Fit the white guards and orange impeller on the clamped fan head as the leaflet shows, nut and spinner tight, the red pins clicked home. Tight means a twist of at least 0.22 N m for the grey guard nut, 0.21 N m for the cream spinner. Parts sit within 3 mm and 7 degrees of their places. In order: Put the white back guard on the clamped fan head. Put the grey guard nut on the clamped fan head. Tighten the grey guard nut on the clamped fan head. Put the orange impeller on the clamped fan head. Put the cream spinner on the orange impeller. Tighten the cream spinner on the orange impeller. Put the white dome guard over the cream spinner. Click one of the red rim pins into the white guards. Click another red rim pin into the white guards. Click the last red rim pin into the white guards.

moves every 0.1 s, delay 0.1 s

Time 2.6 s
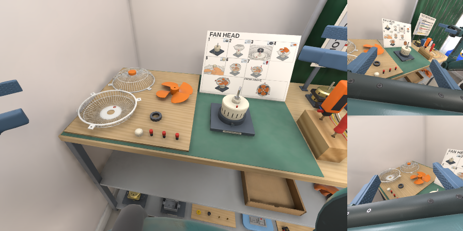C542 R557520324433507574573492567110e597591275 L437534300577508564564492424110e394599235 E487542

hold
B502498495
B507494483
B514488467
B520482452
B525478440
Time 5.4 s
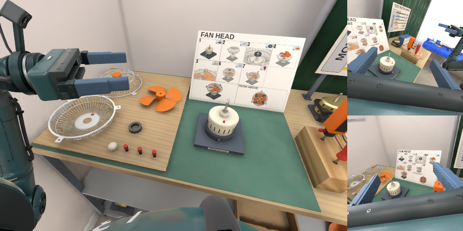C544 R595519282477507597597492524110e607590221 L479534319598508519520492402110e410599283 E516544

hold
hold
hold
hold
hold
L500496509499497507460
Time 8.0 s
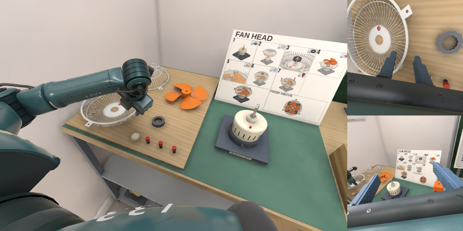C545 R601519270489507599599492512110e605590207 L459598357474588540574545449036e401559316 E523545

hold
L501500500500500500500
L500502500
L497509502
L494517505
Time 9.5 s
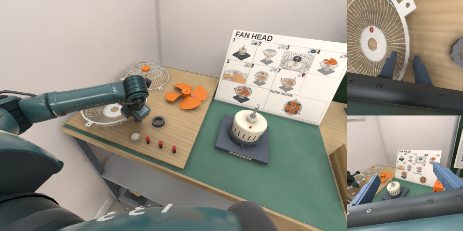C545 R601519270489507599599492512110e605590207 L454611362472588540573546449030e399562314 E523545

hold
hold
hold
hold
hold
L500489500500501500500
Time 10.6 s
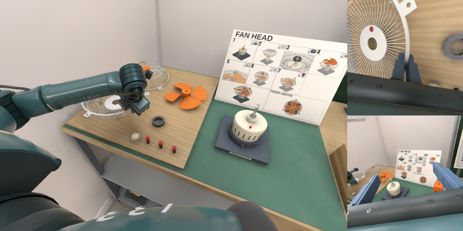C545 R601519270489507599599492512110e605590207 L457601362477588542568545442006e398558315 E523545

L518490499501518501500
L519490498501519500500
L519490498501519500500
L519490498501519500500
L519490498501519500500
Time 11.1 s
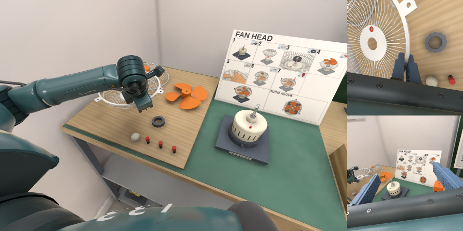C545 R601519270489507599599492512110e605590207 L467595361493588548543546422006e399556316 E523545

L518489499501518500500
L519490498501518500500
L519490498500519500500
L519490498500519500500
L519490499501519500500
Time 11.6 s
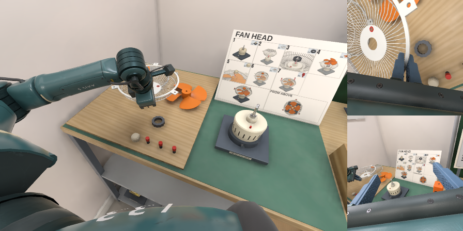C545 R601519270489507599599492512110e605590207 L477590360510588547513545412006e400555317 E523545

L518490498501518500500
L518490498501518500500
L518490498501519499500
L519490498501519499500
L519489498501519500500
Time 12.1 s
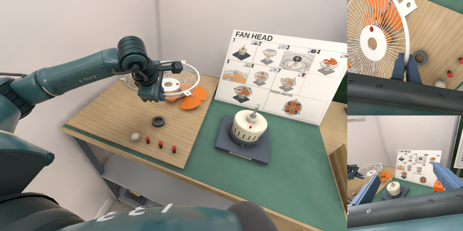C545 R601519270489507599599492512110e605590207 L487585359526588540482545413006e402553319 E523545

L518489497501518500500
L518490497501518499500
L518490498501519499500
L518490498501519500500
L518490498501518500500
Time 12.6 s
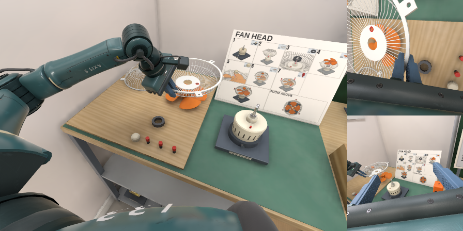C545 R601519270489507599599492512110e605590207 L497580357539588529452546425006e406553322 E523545

L517490498501518499500
L517489498501519499500
L517490498501519499500
L518490498501519499500
L517490498500518499500
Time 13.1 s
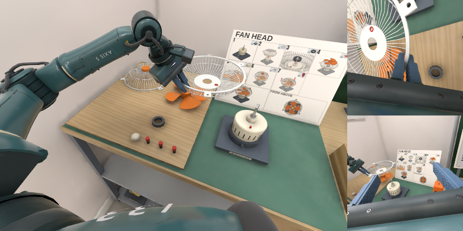C545 R601519270489507599599492512110e605590207 L507574356546588514429546446006e414552326 E523545

L517490498500518500500
L516490498501518500500
L517490498501519499500
L516490498501519499500
L516491498501518499500
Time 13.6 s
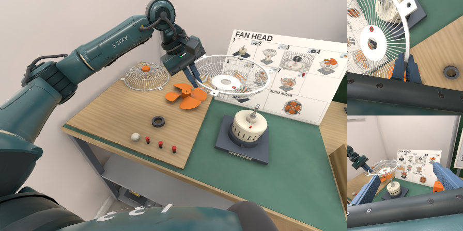C545 R601519270489507599599492512110e605590207 L516569355548588497415546474006e425550330 E523545

L516490499501518499500
L516490499500519499500
L516490499500519499500
L516491499500519500500
L516490499501518500500
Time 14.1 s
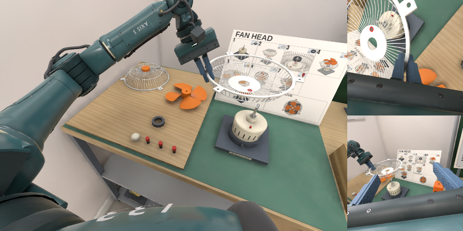C545 R601519270489507599599492512110e605590207 L524564354544587480411546506006e439546333 E523545

L516490499501518499500
L515491499501519499500
L515492500500519499500
L515497500500518499500
L514504500501516499500
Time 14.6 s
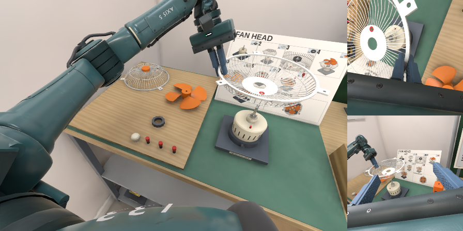C545 R601519270489507599599492512110e605590207 L532560354534588466419546536006e456539332 E523545

L509513500501511500500
L504518500500505500500
L500514500
hold
hold
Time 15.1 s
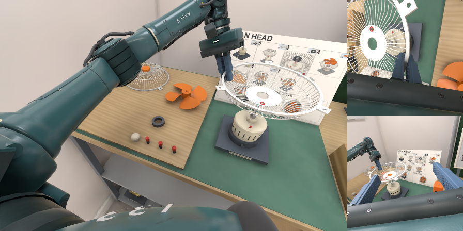C545 R601519270489507599599492512110e605590207 L536565354527588461426545550006e464538331 E523545

hold
L501509500499500501500
L502520500499500502500
L502528499
L500530500
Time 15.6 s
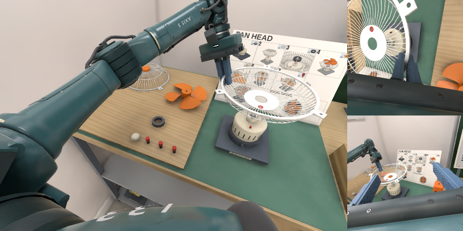C545 R601519270489507599599492512110e605590207 L537570354526588461425544550006e465540330 E523545

L499528500
L499523500
L500513500
hold
hold
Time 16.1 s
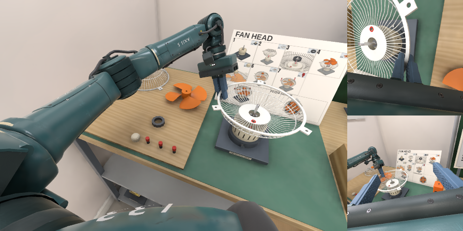C545 R601519270489507599599492512110e605590207 L537583354526588460425544550006e464547330 E523545

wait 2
L500503500500500500500
L500507499
L500510499
L499510500
L499510500
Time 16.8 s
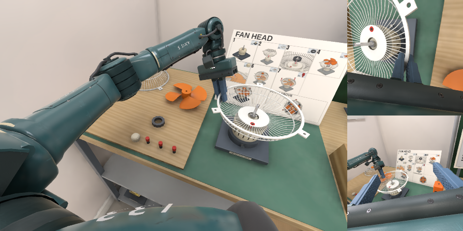C545 R601519270489507599599492512110e605590207 L537585353525588461425543550006e463548330 E523545

L500509500500499500500
L500505500
hold
hold
L500500500500500501526
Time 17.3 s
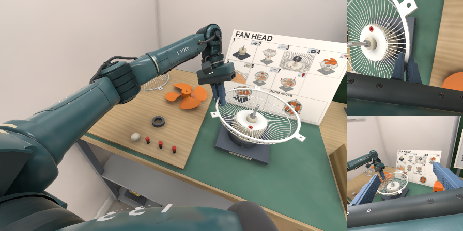C545 R601519270489507599599492512110e605590208 L536589354525589461425543549006e463550330 E523545

hold
hold
hold
hold
hold
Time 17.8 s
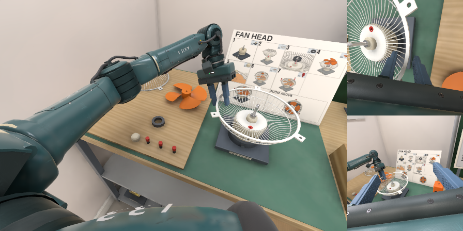C545 R601519270489507599599492512110e605590207 L536589354525589461424543549032e463550330 E523545

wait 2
L497490504
L493480509
L485472513501498501500
L477472514502495503500
L469486509504490505500
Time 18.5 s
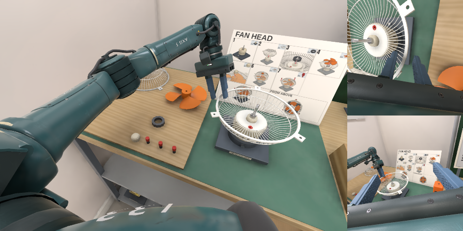C545 R601519270489507599599492512110e605590207 L533582357525589462423542549032e462545331 E523545

L463504502506486508540
L459515499506485509500
L459516498506484509500
L459517498506484509500
L460518498506484509500
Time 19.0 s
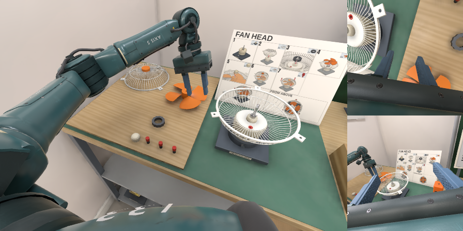C545 R601519270488507599599492512110e605590207 L514583359520595478409526531051e440548332 E523545

L459519499506484510500
L459520499506484510500
L460521498505484509500
L461522498505484508500
L466519498505487507500
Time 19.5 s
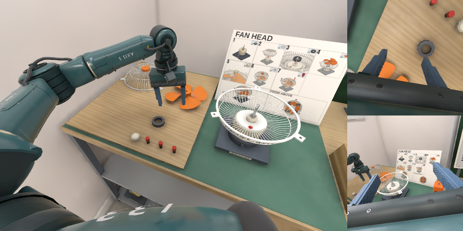C545 R601519270488507599599492512110e605590208 L492593358508599494400508504072e421551328 E523545

L474515499504490506500
L486508499502494504500
L496502500
hold
L500500500
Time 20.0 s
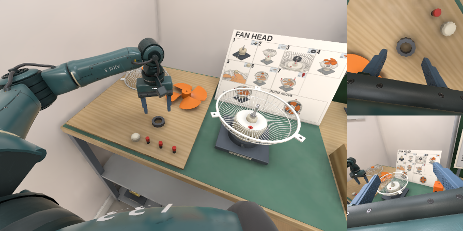C545 R601519270489507599599492512110e605590207 L480599358500600500401500489072e413552325 E523545

L500502500
L499509500
L499518499
L499527499
L499530500500501500500
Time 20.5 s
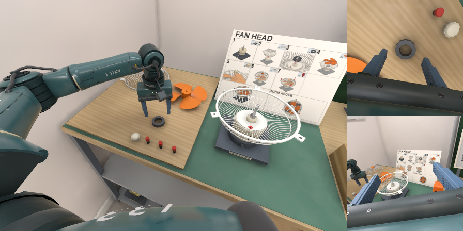C545 R601519270489507599599492512110e605590208 L480605357500600500401500489072e412553325 E523545

L500525500
L500516500
L500508500
hold
hold
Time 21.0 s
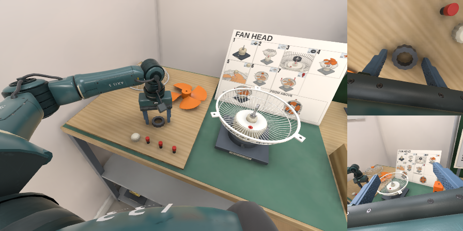C545 R601519270489507599599492512110e605590207 L480614357500600500401500490072e412557324 E523545

L500500500500500500460
L500500500500500500460
L500500500500500500460
L500500500500500500460
L500499500500500500460
L500499500500500500490
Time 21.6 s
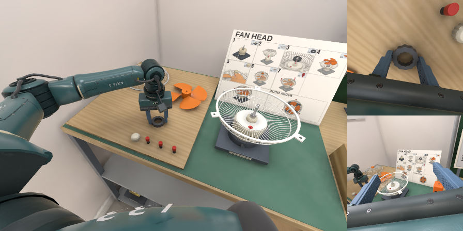C545 R601519270489507599599492512110e605590207 L480614357500600500401500490050e412557324 E523545

L500500500500500500490
L500500500500500500490
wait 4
L501489500
L503476499500499500500
L512465497500495500500
L524460494499491500500
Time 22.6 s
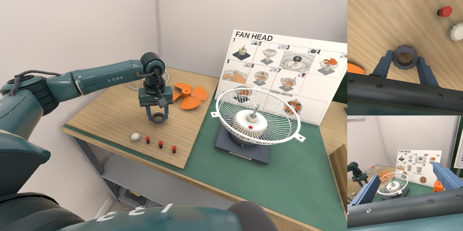C545 R601519270489507599599492512110e605590207 L481607357500600500401500488050e413555324 E523545

L535461492499487500500
L542464490499484500500
L545468489499483500500
L545469489499483500500e541478512
L546470489500483500500e541469510
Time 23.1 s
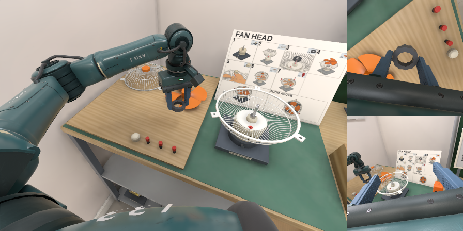C545 R601519270489507599599492512110e605590207 L502588352500600499407500462050e429550331 E523545

L547471489500482500500e541471506
L549474488500482499500e544473503
Re500500501 L550476488500482499500e545473498
L551477488499481500500
L551479488499480500500
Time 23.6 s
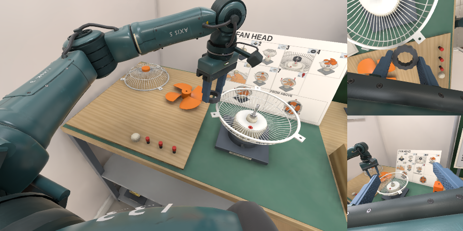C545 R601519270489507599599492512110e605590208 L527573346500600500425500433050e452535333 E523545

L550483488500481500500
L549486488500481500500
L548492488500482500500
L543500490500484500500
L528512494500490499500
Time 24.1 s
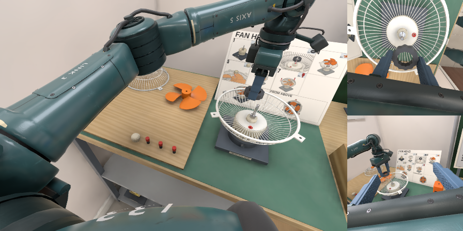C545 R601519270489507599599492512110e605590208 L553566339499600499453499412050e479527324 E523545

L512520498501496499500
L501516501
hold
hold
L500500500
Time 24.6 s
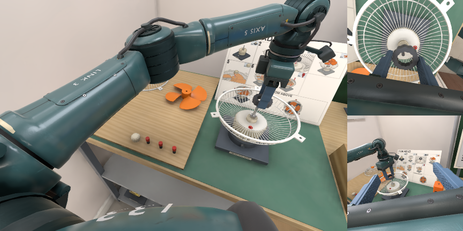C545 R601519270489507599599492512110e605590208 L559572338500600500459500409050e486529321 E523545

L500502501
L499507503500499501500
L499513504501499502500
L499520503
L500525502
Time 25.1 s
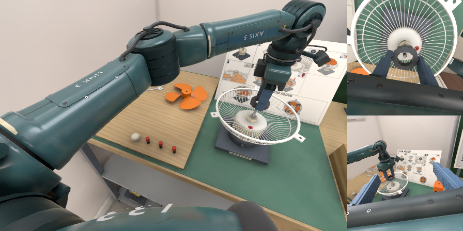C545 R601519270489507599599492512110e605590208 L558576340499600501459500409050e487530321 E523545

L500523501
L500519500
L500510500
hold
L500500500
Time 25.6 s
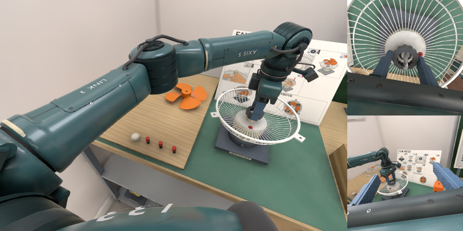C545 R601519270489507599599492512110e605590208 L558585340499600501459500409050e486536321 E523545

L500500500
hold
L499503500
L499507500
L499508500
L500507499
L500507499
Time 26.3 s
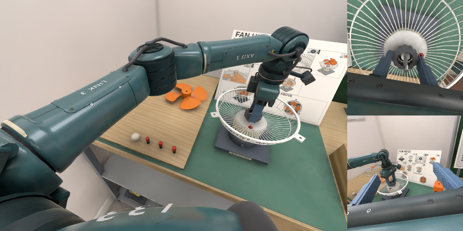C545 R601519270489507599599492512110e605590208 L558588340499600501459500409050e485537321 E523545

L500507500
L500505500
hold
L499502500500500501500
hold
L499502500500504501500
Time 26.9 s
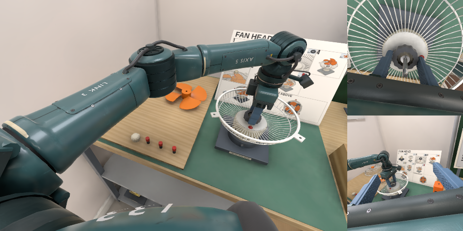C545 R601519270489507599599492512110e605590208 L558590340499600501459501409050e485538322 E523545

L500502500500521500500
L500502500500540500500
L499502500500550500500
L499502500500552500500
L499502500500552500500
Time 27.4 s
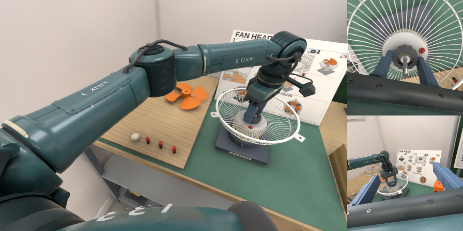C545 R601519270489507599599492512110e605590208 L558590340499600501416499446050e485538321 E523545

L499502500500552500500
L499502500500552500500
L499502500500552500500
L499502500500552500500
L499502500500552500500
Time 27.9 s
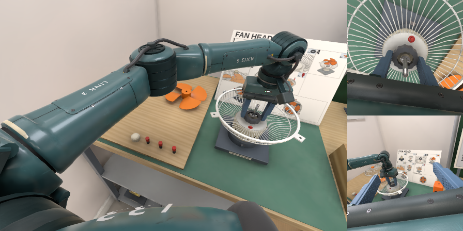C545 R601519270489507599599492512110e605590208 L558590340498600501407498537050e486537321 E523545

L498502500500552500500
L498502500500549500500
L498502500499531500500
L498502500499512500500
hold
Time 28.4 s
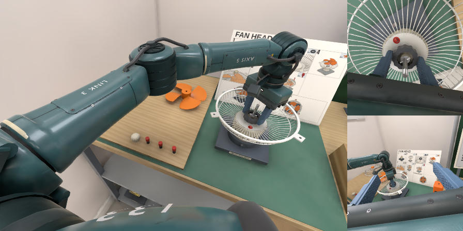C545 R601519270489507599599492512110e605590208 L558590340499600502457498590050e486537321 E523545

hold
L498502500499500501510
L498502500499500501508
hold
hold
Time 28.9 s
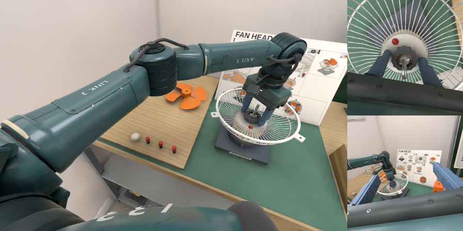C545 R601519270489507599599492512110e605590208 L558590340498600501458498591058e486537321 E523545

L500499500500488500500
L500499500500466500500
L500500500500450500500
L500500500501445500500
L500500500501445500500
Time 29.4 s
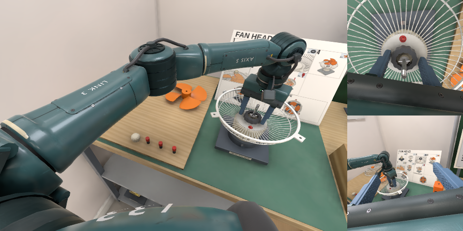C545 R601519270489507599599492512110e605590208 L558590340498600501418498557058e486537321 E523545

L500500500500445500500
L500500500500444500500
L500500500500445500500
L500500500500445500500e501504500
L500500500500445500500
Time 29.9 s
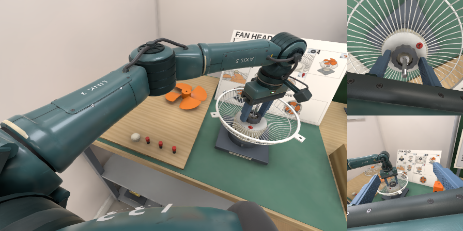C545 R601519270489507599599492512110e605590208 L558590340498600501409499459058e485537322 E523545

L500501500500445500500
L500500500500444500500
L500500500500445500500
L500500500500445500500
L500500500500444500500
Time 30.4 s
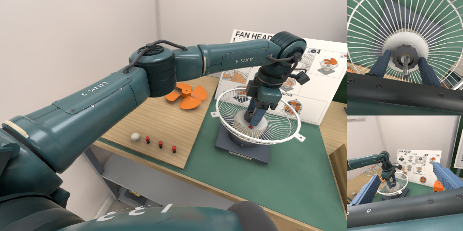C545 R601519270489507599599492512110e605590208 L558590340499600501488501401058e485538322 E523545

L500500500500445501500
L500500500500444501500
L500500500500445500500
L500500500500445500500e500504500
L500500500500445500500
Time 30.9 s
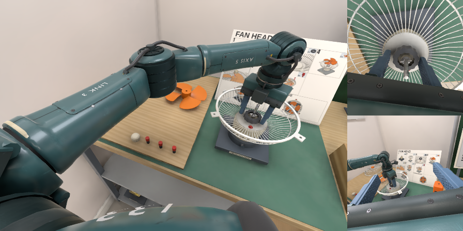C545 R601519270489507599599492512110e605590208 L558590340499600501579502438058e485538321 E523545

L500500499500444501500
L500501500500445501500
L500501500500444500500
L500500500501444500500
L500500500500444500500
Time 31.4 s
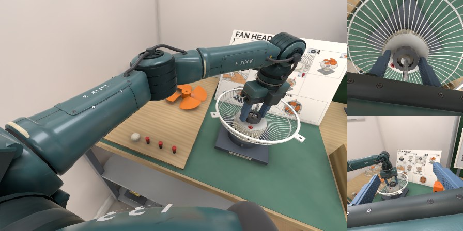C545 R601519270489507599599492512110e605590208 L558590340499600501593501536058e486540321 E523545

L500500500500445500500
L500500500500444501500
L500500500500444501500
L500500500500457500500e501506499
L499500500500479500500
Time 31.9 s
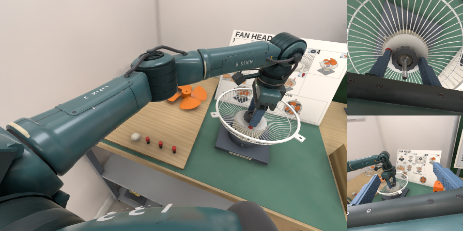C545 R601519270489507599599492512110e605590208 L558590340498600501519499598058e486541321 E523545

hold
hold
L501500500500500500460
L500500500500500500460
L500500500500500500460
